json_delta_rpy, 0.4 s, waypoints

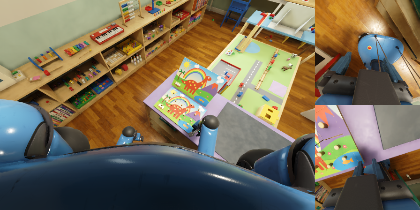R 285 -240 848, 0 0 -100, -71 -70 0, 28. L 216 190 726, 0 0 -100, 0 -100 0, 94. Base. Camera 93 7 1580, 46 5 -89, 11 -99 0

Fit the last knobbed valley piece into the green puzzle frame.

{"done": true}
